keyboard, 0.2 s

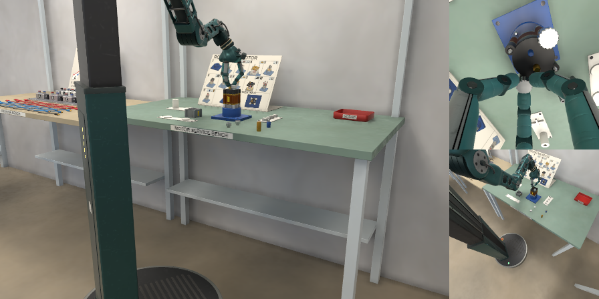R 25 164 1709, 0 100 -1, -99 0 -12, 16, tips 0 -16 151, 14 8 152, -15 8 151. Base. Camera 1166, 0 26 96, 100 0 0

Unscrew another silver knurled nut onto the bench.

> q24 x16 thumb 0 1 -1 index -2 -1 -2 middle 2 -1 -2
